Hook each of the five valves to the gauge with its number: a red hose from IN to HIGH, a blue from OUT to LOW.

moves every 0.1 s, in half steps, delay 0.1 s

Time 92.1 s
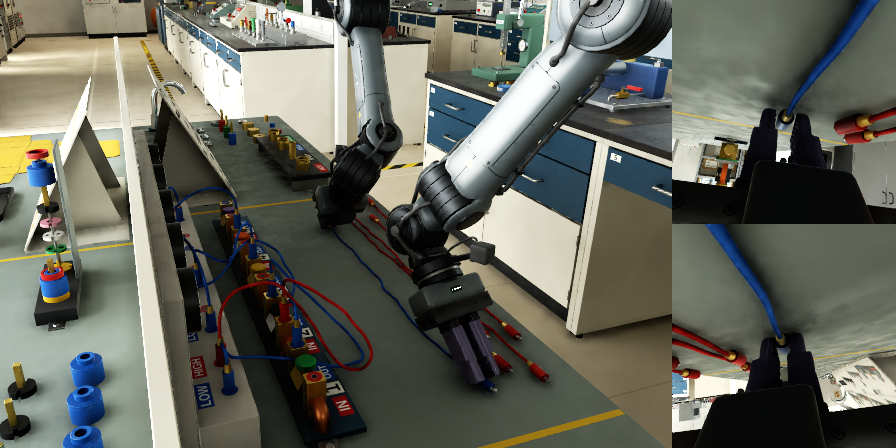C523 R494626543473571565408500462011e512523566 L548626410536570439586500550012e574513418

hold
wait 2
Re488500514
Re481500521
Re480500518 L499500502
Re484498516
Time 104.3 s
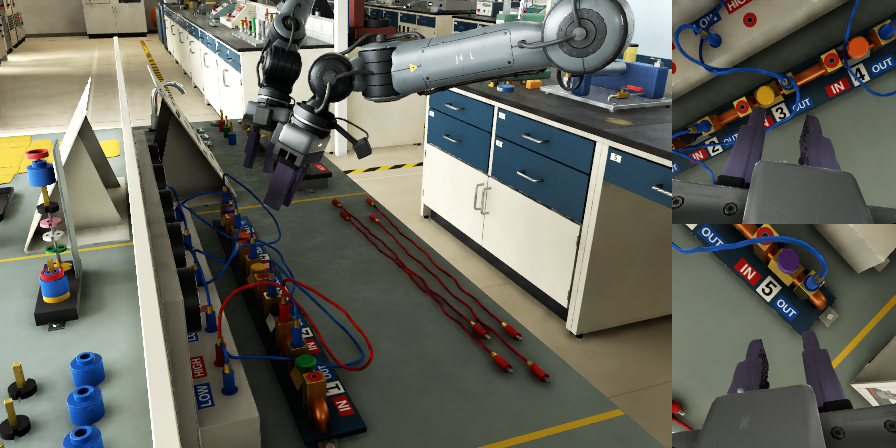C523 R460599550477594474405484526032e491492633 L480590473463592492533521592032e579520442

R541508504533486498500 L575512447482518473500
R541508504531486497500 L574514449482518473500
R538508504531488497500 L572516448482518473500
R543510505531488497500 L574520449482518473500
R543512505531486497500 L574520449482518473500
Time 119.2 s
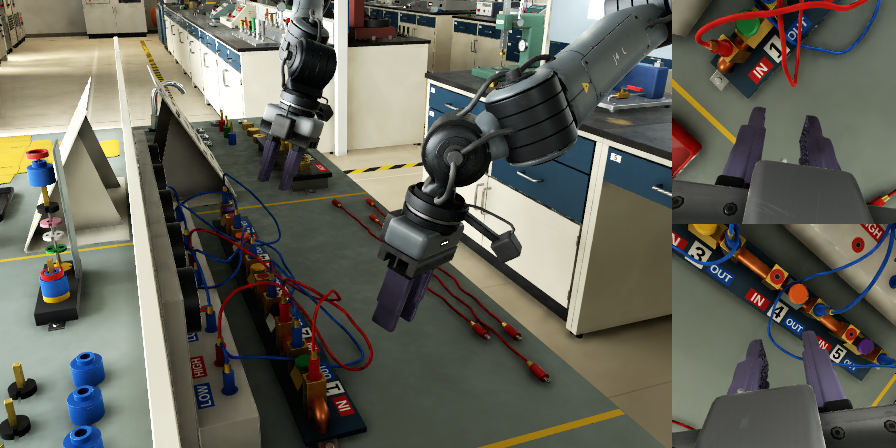C523 R472592505468594490411474537032e485513596 L518600405474597499560517578032e598514447

R527518574532480493500 L536510537479512478500
R528518572532480493500 L536510537479512478500
R528520572533482494500 L537510538479512478500
R527520574533482494500 L536510537479512478500
R528520572532480493500 L534510535479512478500
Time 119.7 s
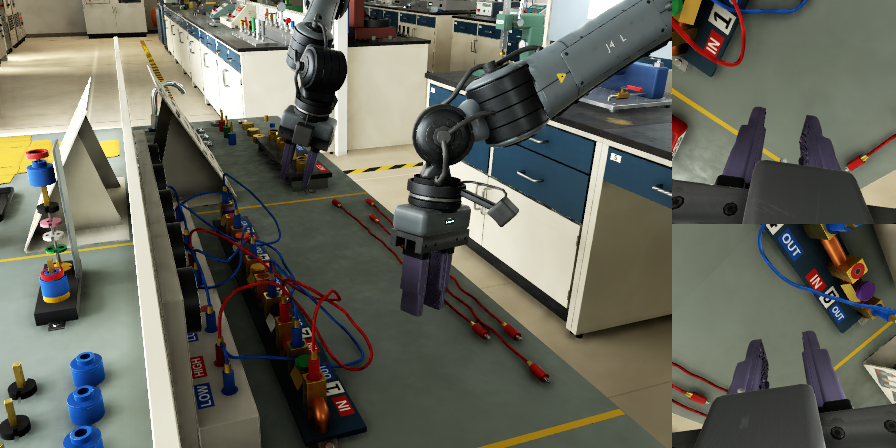C523 R480596526474596514405472512032e494515602 L528602416494598481572517567032e609507443

R528518572531480494500 L534512538479512478500
R527518574531480494500 L536512539479512478500
R527520574532482493500 L538510540479512478500e433502420
R526520571532482493500 L539510539480512476500
R527518567531482494500 L537512538481510478500
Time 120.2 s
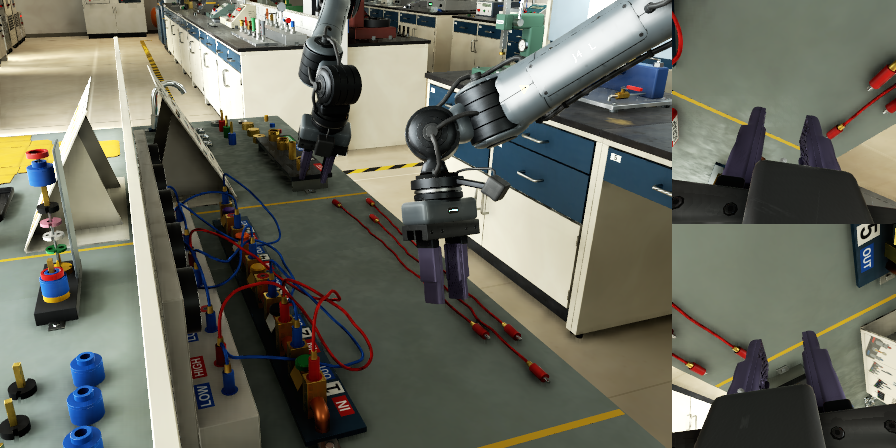C523 R488602548475589539403480484032e501515606 L539605427512591460584513553032e596504416

R526518569531482494500 L536512537480510479500
R527518570531482494500 L538512540480512476500
R528520572531482494500 L538512540480512476500
R527522570529482493500 L536514539481512478500
R523530559526484494500 L530522535484510481500
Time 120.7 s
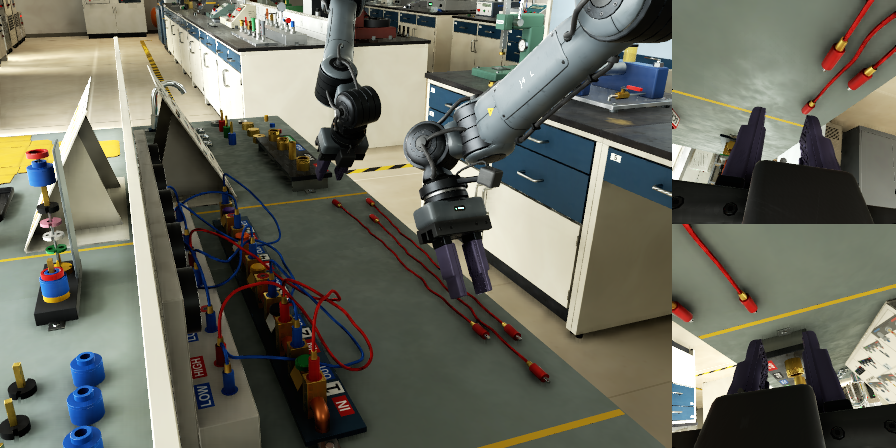C523 R495607565472578556407492465032e503515606 L548608435523579442590506543032e576509412

R518540544521488495500 L524532529487508487500
R511544527511492498500 L515540517492506490500
R505546513506496499500 L508544510496502495500
R501538506 L504538505
R500524500 L502526501
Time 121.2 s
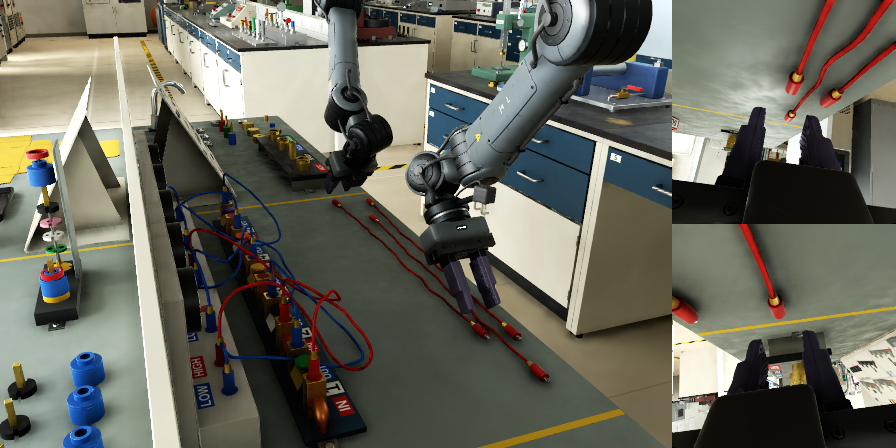C523 R498618574469570564410500456032e501517600 L553618440527570434592501538032e570516423

R500512500 L500512500
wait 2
L500500500
hold
R501502498500500500489 L500504500500500500489
R502508497 L499512502
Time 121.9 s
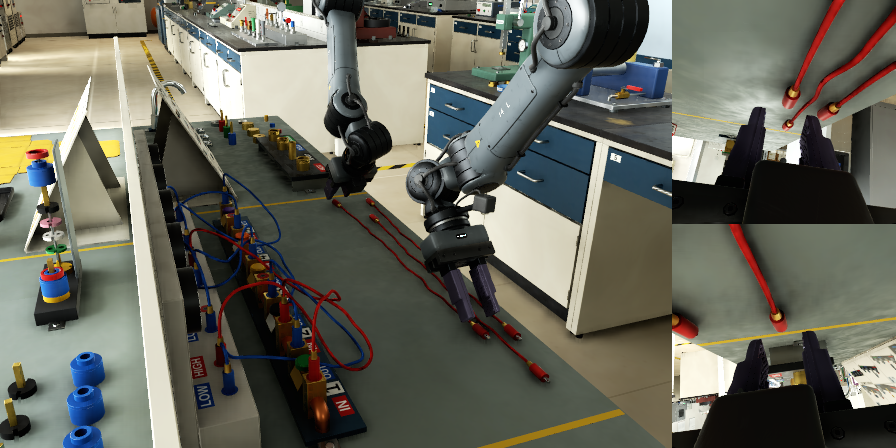C523 R498621574469570564410500456032e500518597 L553621440527571434592501538032e571517427

R502514497 L499516502
R501516498 L499516502
R502516501 L498514499
R501514498 L497508498
R500510500 L496502499
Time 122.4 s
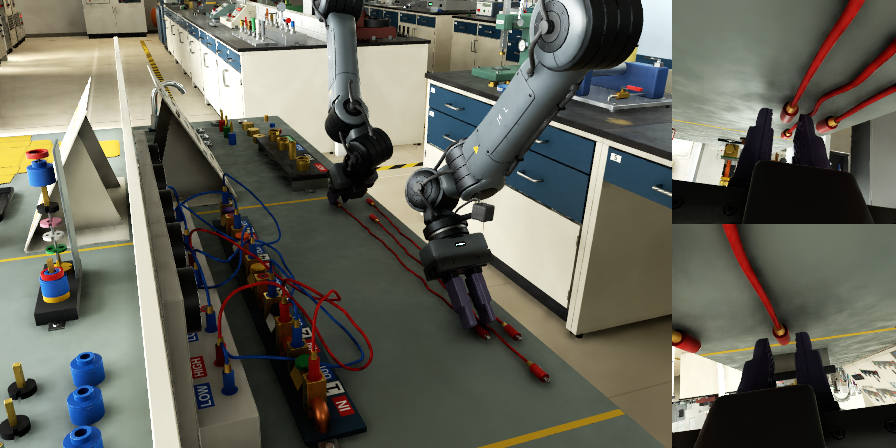C523 R499624574469570564410500456021e500519594 L553624440527571434592501538021e571518430

R500506500 L496500499
hold
L500502500
L500504500
L500506500
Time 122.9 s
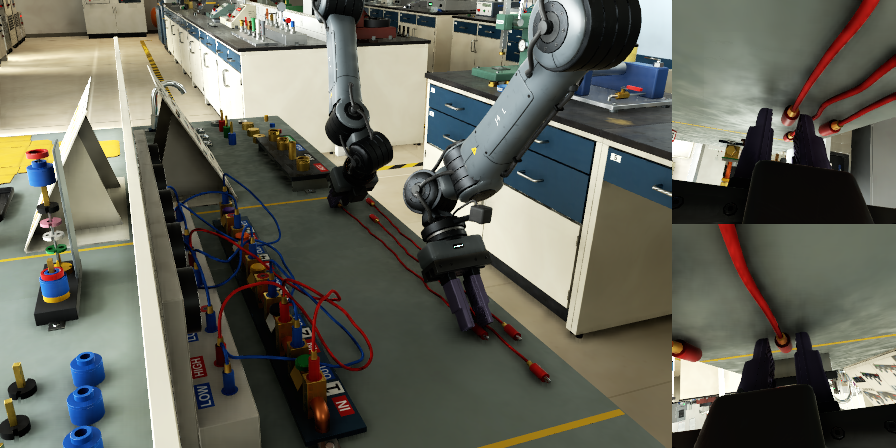C523 R499625574469570564410500456021e500519593 L552625440527571434592501538021e570519430

L500506500
hold
R500502500
hold
hold
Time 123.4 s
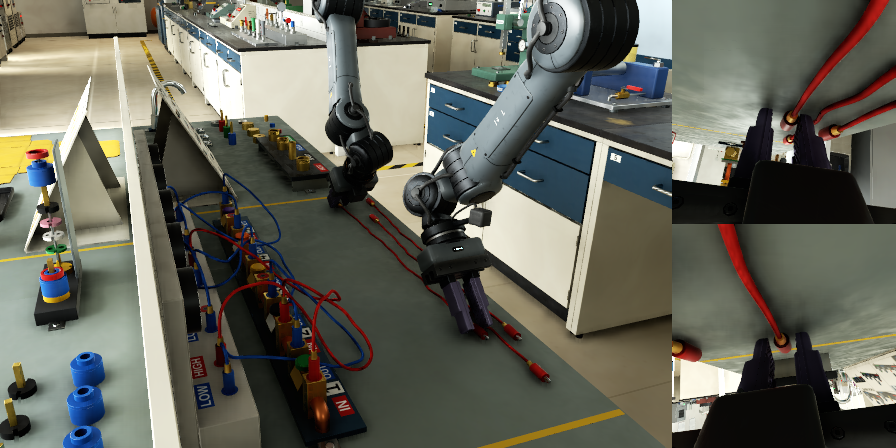C523 R499626574469570564410500456021e500519592 L552626440527571434592501538021e570519431

R500498500500500500479 L500500500500500500479
hold
R500500500
hold
hold
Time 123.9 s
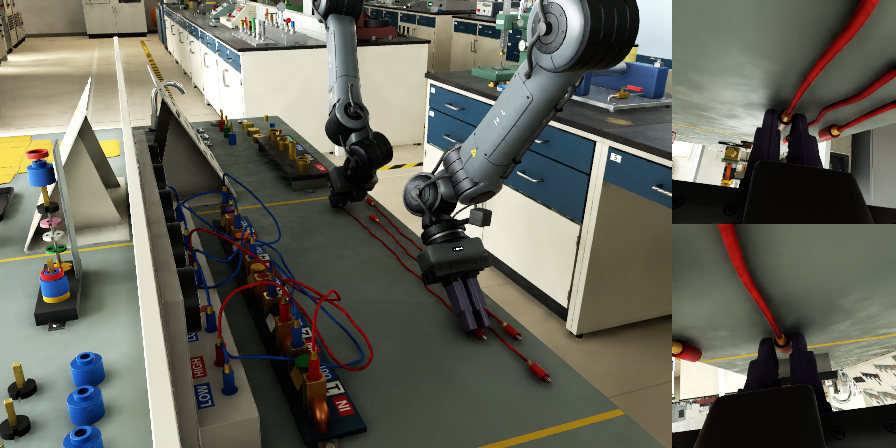C523 R499626574469570564410500456012e500519593 L552626440527571434592501538011e570519431

hold
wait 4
Le496498488
hold
Le496496485
hold
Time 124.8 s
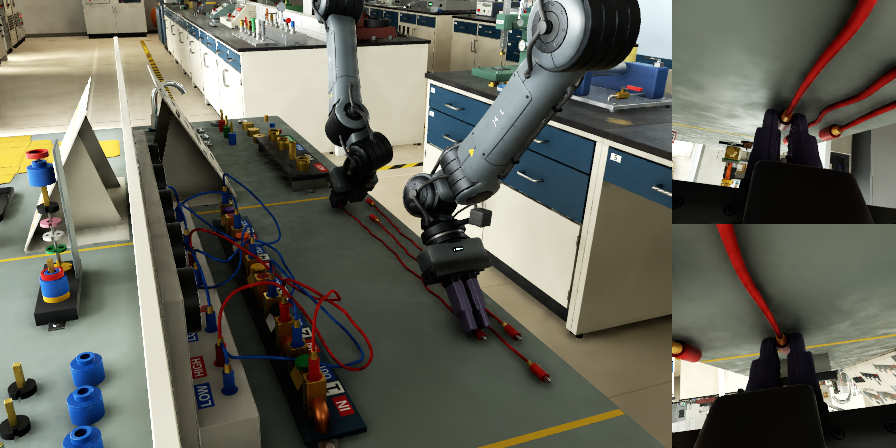C523 R499626573469570564410500456011e500519593 L552626440527571434592501538011e570519430

L500500500e495496489
R499498502 L502496501e496496488
R500490500 L500490500
R500478500498502499500 L499480502
R496468499497502501500 L496466502502498501500
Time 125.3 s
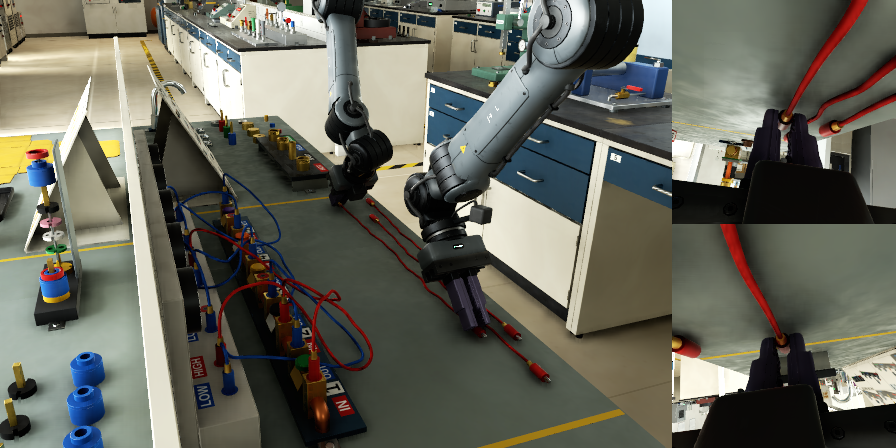C523 R499624573469571564410500456011e500519594 L552624440527571435592501538011e569517426

R487460494493504503500 L486458503507496505500
R477456487486510503500 L473458504510494510500
R467458485479514505500 L462460510513492513500
R458462481475516507500 L449464514516490519500
R454466476471518507500 L445468513520490521500
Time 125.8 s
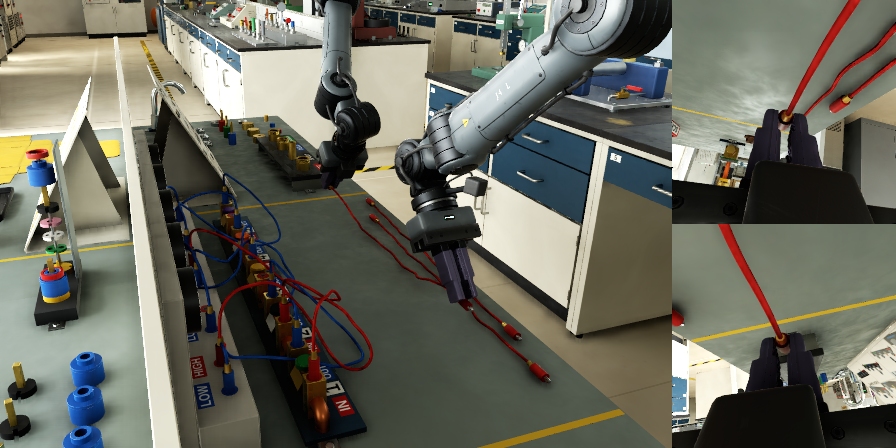C523 R493613571472578557407492465011e500515605 L545613442524578443590505543011e573513418

R452468472469520506500 L445468513520488524500
R452470474469520506500 L443470516520488524500
R452470474468518507500 L444470515521488522500
R452468474468518507500 L443470516521488522500
R452468474468520507500e487474530 L444470515521488522500
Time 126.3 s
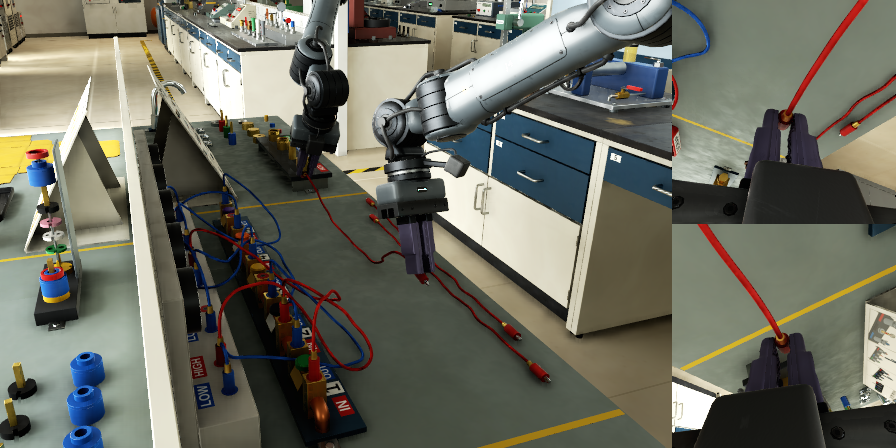C523 R480604563475590537403479486011e496508616 L529604446511592462582513555011e580509414

R453470473469520506500e486476527 L443470516521488522500
R450468473469518506500e487476525 L443470516520488524500
R452468474468520507500e491476528 L443470516520488524500
R454470476468520507500e491474528 L442470514521488522500e537506542
R452468474471520507500 L444468515521488522500e533508551
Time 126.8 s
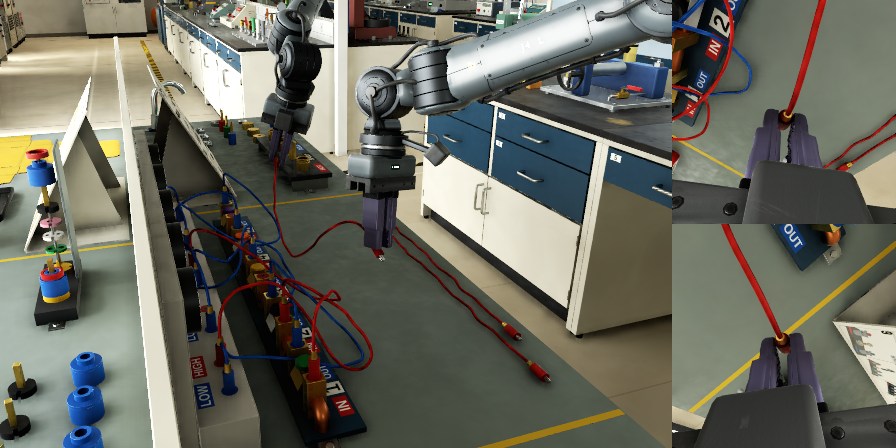C523 R466595556474596514405473512011e494502624 L514596451494598482572517567011e591509421

R452468472468518507500 L442468514520488524500e529510561
R452470472468518507500 L445472516520488524500e524512567
R449472475468520507500 L445476516521488522500e514512568
R447478471468520507500 L445478513521488522500e506512562
R447486468468518507500 L449486514521488522500e502512557
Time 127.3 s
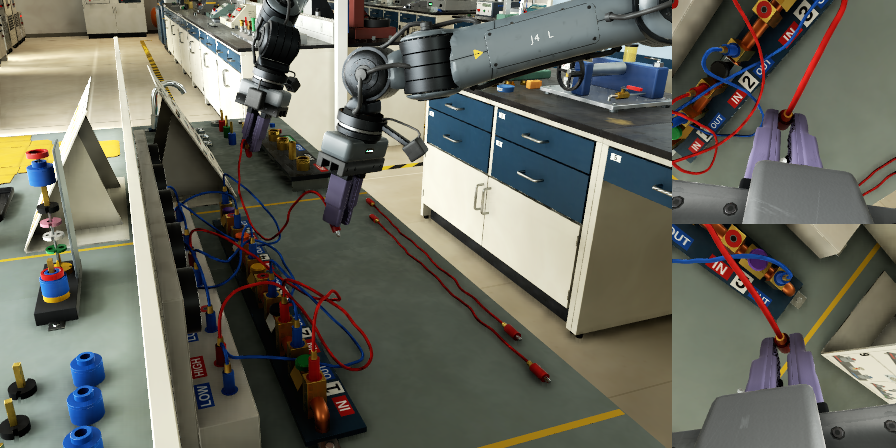C523 R453587549469594491411474538011e492496630 L498588455475597500560516578011e598512438

R447492468469518506500 L454492514520488524500e499510548
R444496469469520506500 L456496511520488524500
R442500468468520507500 L456500511521488522500
R443502466470520508500 L455502513521488522500
R442500468470520508500 L455502513521488522500
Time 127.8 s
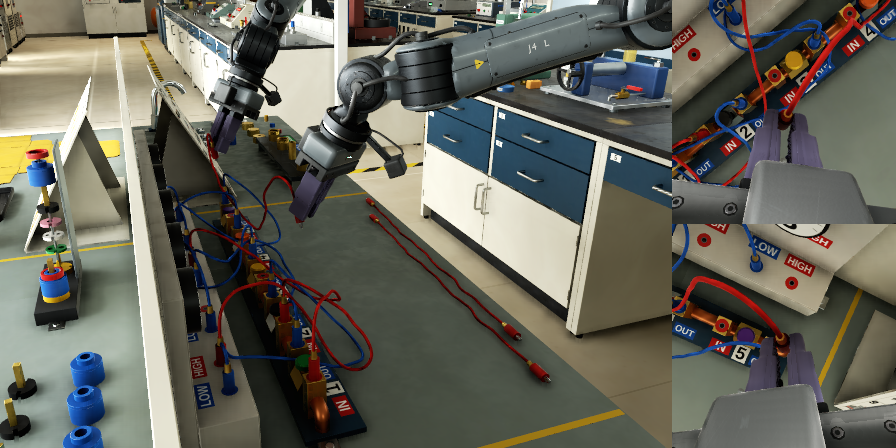C523 R438586540459587471422483560011e492496630 L485587458454588514547511587011e597515450

R441500467468520507500 L455500513521488522500
R445506470471518507500 L458504512520488521500
R453514473474516506500 L464514507516490519500
R464530478479512505500 L473528501514492515500
R477548484488508504500 L482544495510494510500
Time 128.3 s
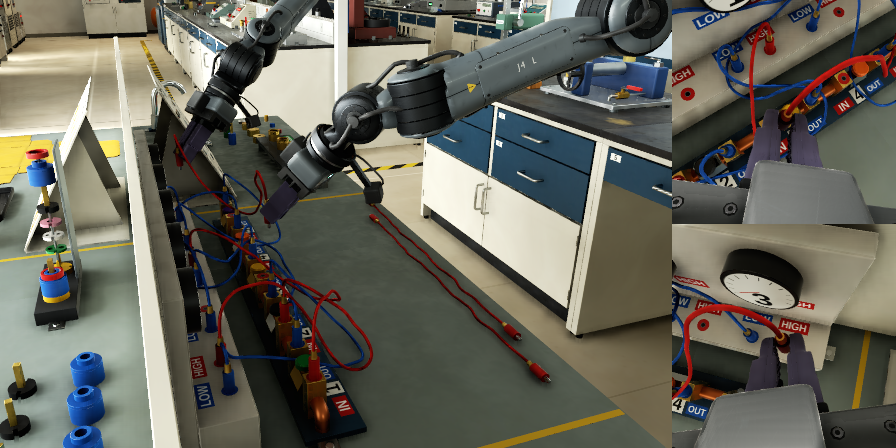C523 R423588531448574457434497575011e494503623 L474589461437574523537502593011e592517455

R488556492494504501500 L488554489504496505500
R497558498497502501500 L496556488
R500552500 L500548490500500500500
R502538501 L500534493
R500520500 L501520496
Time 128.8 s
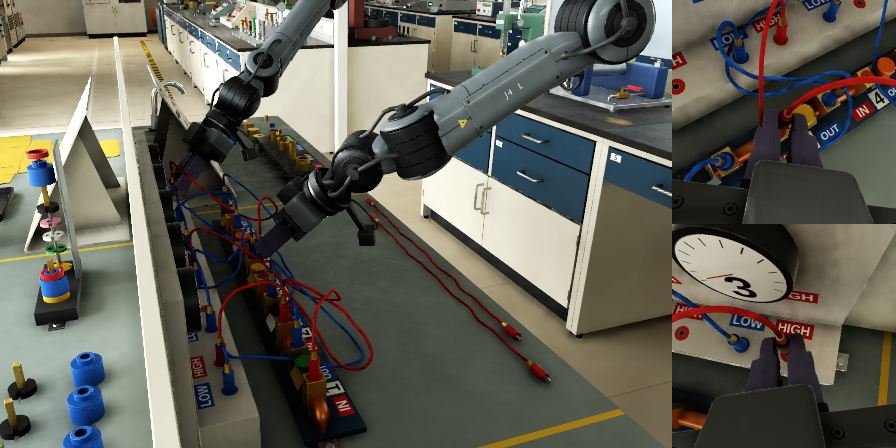C523 R421603530446571455436500577011e495510613 L472603459434571524534500594011e586520454

hold
R501502503
L500500500
hold
hold
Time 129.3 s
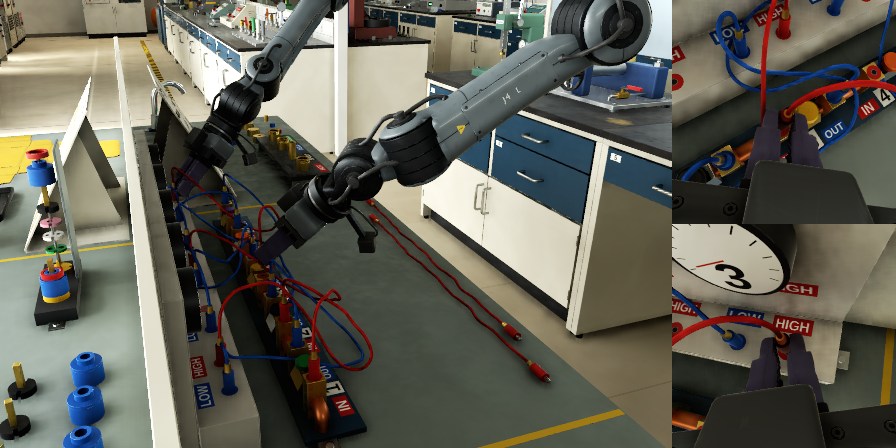C523 R421605530446571455436500577011e495511611 L472605458434571524534500594011e585520454

R500506500 L500506500
R500512500 L500512500
R501512498 L500514500
R501512498 L500512500
R502512501 L502512501
R502510501501500498500 L502512501
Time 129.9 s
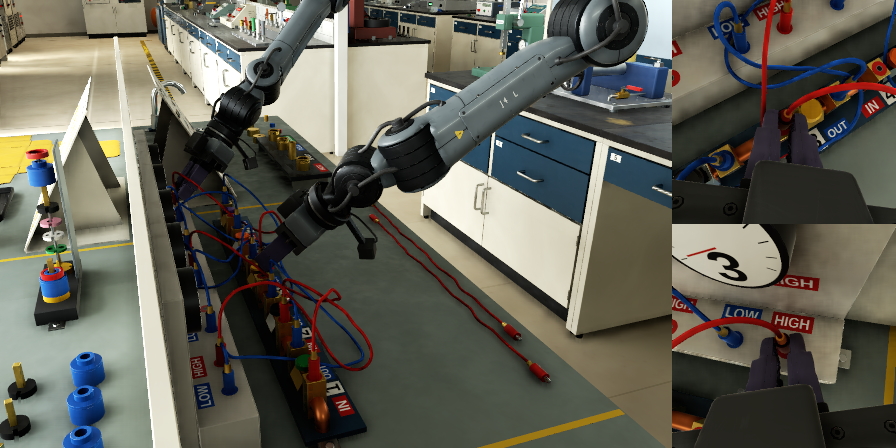C523 R421607530446571455436500577011e495512610 L472607458434571524534500594011e583521454

R503514502 L503514499
R507518505502500497500 L507516500499500497500
R510522507505500496500 L509520501499500494500
R513526509506500495500 L512522501498500492500
R516528509507500493500e492502494 L514524500
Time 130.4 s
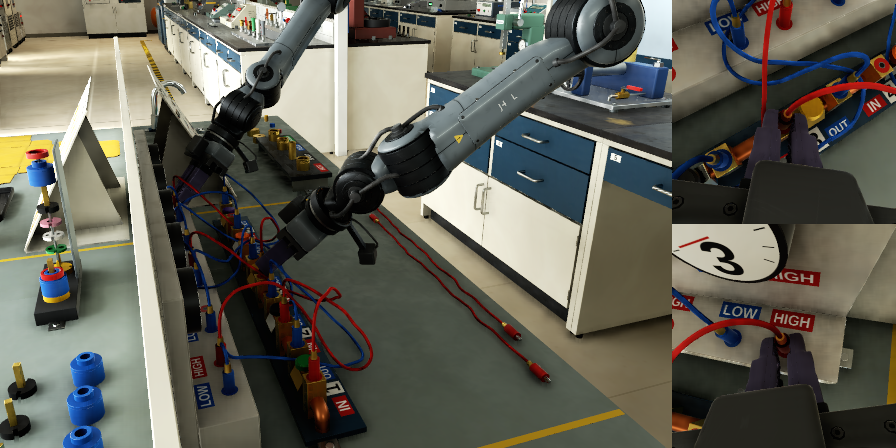C523 R421609530446571455436500577011e496512609 L472609458433570524534500594011e583521453

R518530510 L516528501497500491500
R518532510 L516530501
R518534510 L516528501
R518536510 L516528501
R519538511 L516528501
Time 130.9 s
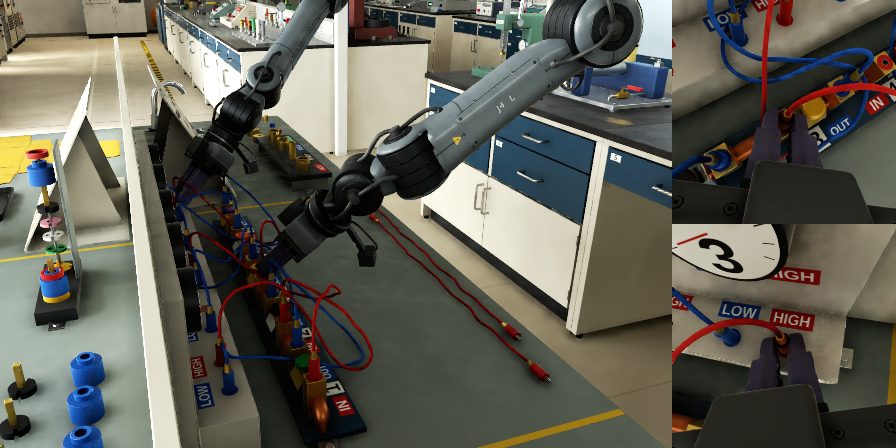C523 R421609530446571455436500577011e495512608 L472610458434571524535500594011e582521453

R521538512510500490500 L519532501
R523538513 L522536500498500489500
R523540513 L523536501
R523538513 L522534500
R515526510507498493500 L516522501498498492500
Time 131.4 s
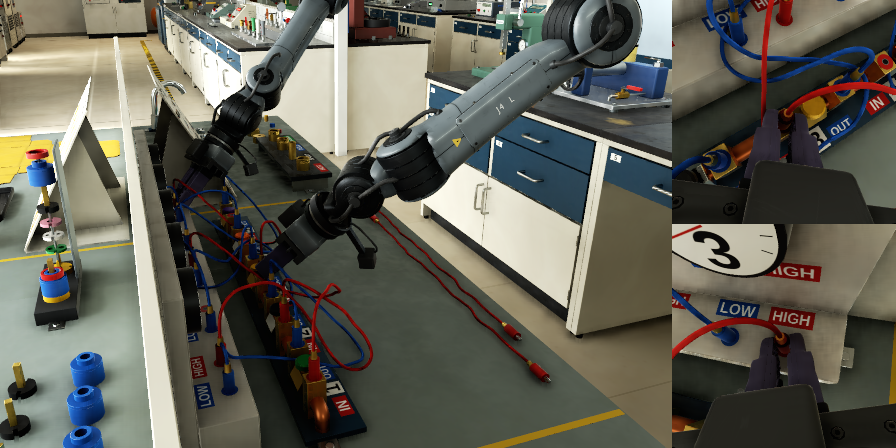C523 R421610530446571455436500577012e495512608 L472611458433570525535500594012e582521453

R508514506503500495500 L509512501499498494500
R503504502501500498500 L503504499499500497500
R500496500500500500500 L498496499500500500500
R498494499 L498494499
hold
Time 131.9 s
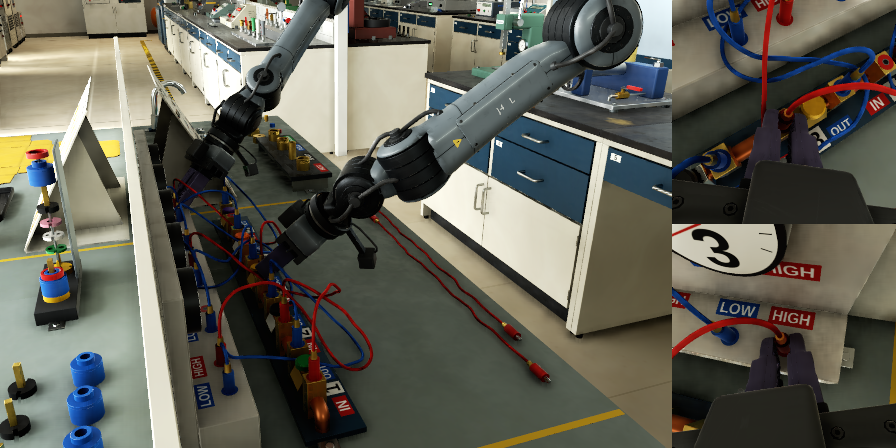C523 R421610530446571455436500577011e495513608 L472611458433570525535500594011e582521453

hold
hold
R498494499499500502521 L498494499499500502521
hold
hold
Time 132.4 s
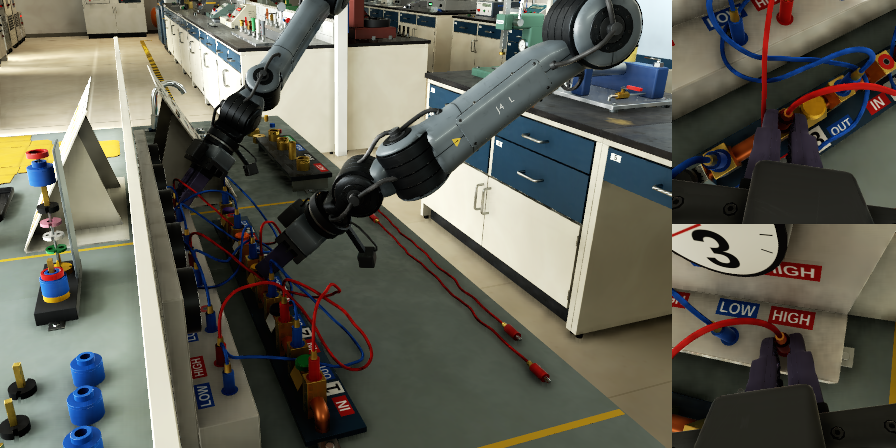C523 R421610530446571455436500577011e494512608 L472611459434571524535501594011e581521453

hold
hold
hold
hold
Re486492503
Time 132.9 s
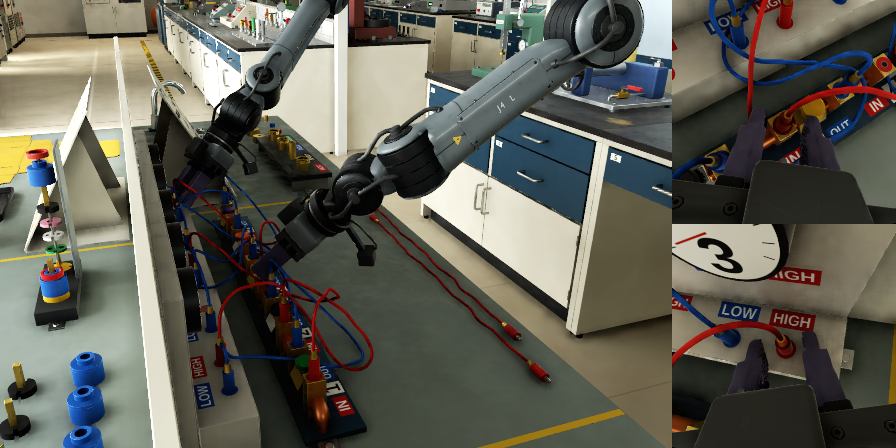C523 R420609530446571455436500577032e494512608 L472610458433570524535501594032e582521453

Re475488505
R498500503 L500500500
R508494506 L507494497
R516482511 L518484495e520494506
R527470521504498498500 L529474493499502497500
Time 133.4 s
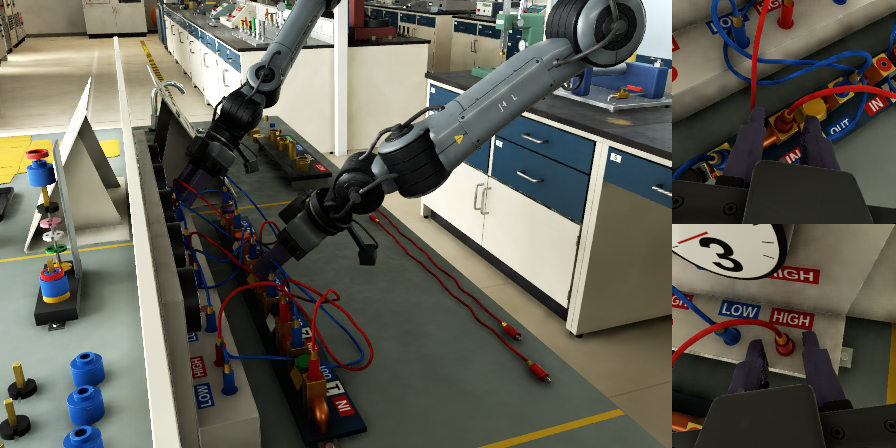C523 R422608531446571455436500577032e492510612 L473608457433571524534501594032e584520454

R536458529507496497500 L533468494495504494500
R544452535514492497500 L531468490490506490500
R552450538521486495500 L528472498486508485500
R551454535526484494500 L523480499481510482500
R552460531530482492500 L523486499479512478500
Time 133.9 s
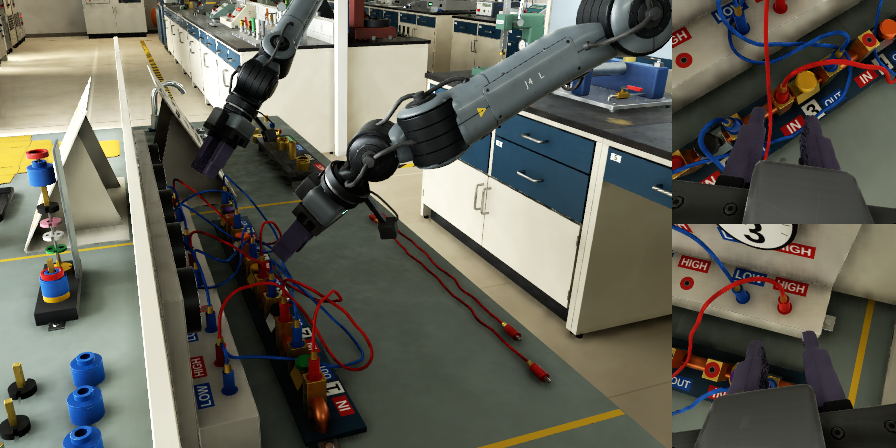C523 R433596539452578461430492571032e494501625 L481600456441578521540506592032e592517452

R556472524530482492500 L530492492479514478500
R557482520530482492500 L540496484479514478500
R563492511531482490500 L556500475479512478500
R562498509531482490500e489500495 L565502469477512477500
R563506507530482492500 L569504467477514477500
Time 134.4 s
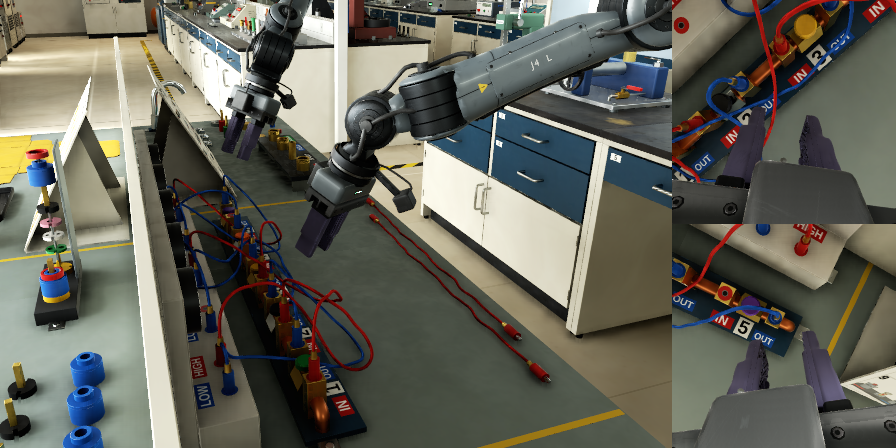C523 R449590545464591478418480554032e492494632 L493599452461592509553514584032e596515448

R562508506530482492500 L568506469479514478500
R564510505530482492500 L569508467479512478500
R563514504532482493500 L567508466479512478500
R564518505533482491500 L569508467477514477500
R563520504531482490500 L570510465477514477500
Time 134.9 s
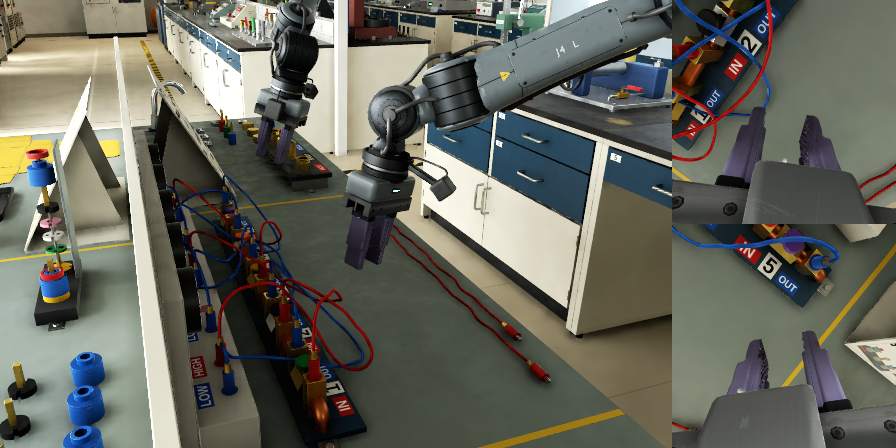C523 R467593547473596500409474532032e492499627 L511601443482598492566518573032e602510437

R563520507530482492500 L567510466478512480500
R563520507530482492500 L566510468478512480500
R564522505533482491500 L568510469479514478500
R564520505533482491500 L566510468479514478500
R564520505530482492500 L569512467477512477500
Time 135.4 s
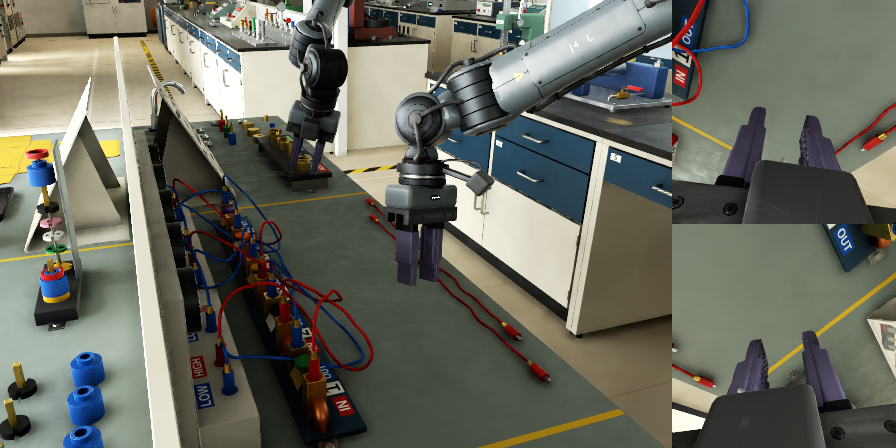C523 R484598548479595525403476508032e500509616 L530603434499596473579517559032e601503419

R563520507530482492500 L569512467477512477500
R563520507532482493500 L568510469479512478500
R565520504530482492500 L569510467479512478500
R564520505530482492500 L569512470478514475500
R563520507532484493500 L569512470478514475500
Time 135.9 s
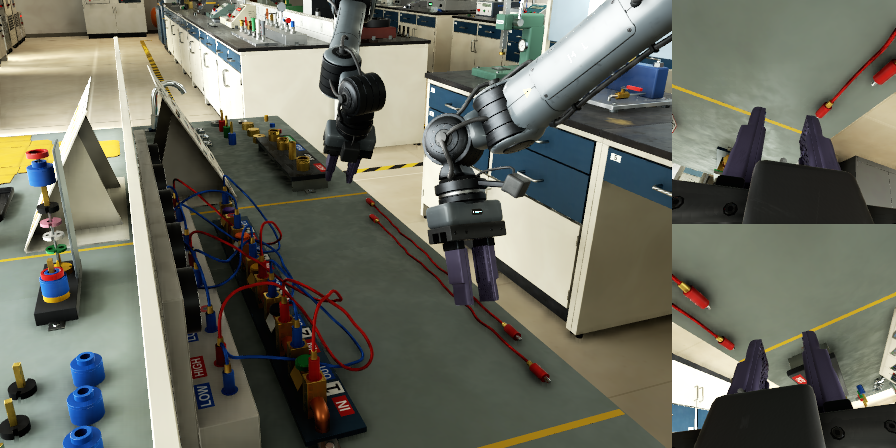C523 R503604550479584549402486483032e510519601 L551607424515585450589510545032e588499405

R562522506530484492500 L566512470479512478500
R558524504527484492500e536518437 L564514471480512479500
R548532504523486494500 L552524477484510484500
R538540502518490495500 L538534483487506487500
R519544504511494495500 L523542491493504493500
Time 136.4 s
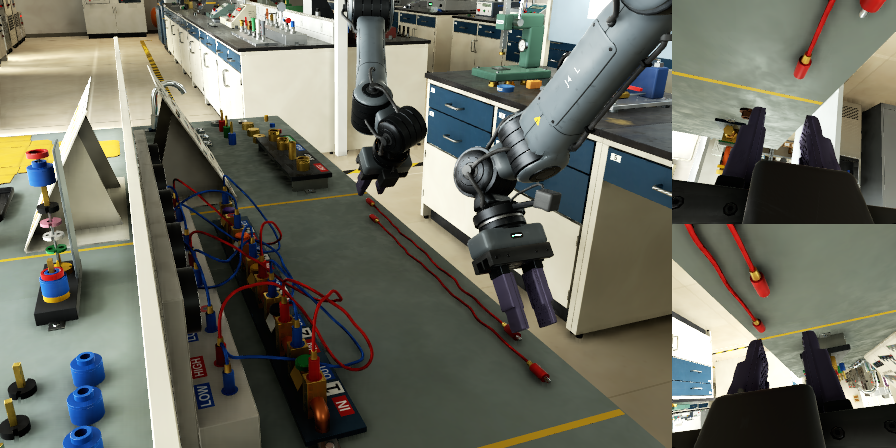C523 R517611551476573565405498468032e517522587 L565611417522573435594502535032e581501404

R509544501504498498500 L510544500498502496500
R503536499 L503534499
R501522498 L502522501
R500510500 L500510500
hold
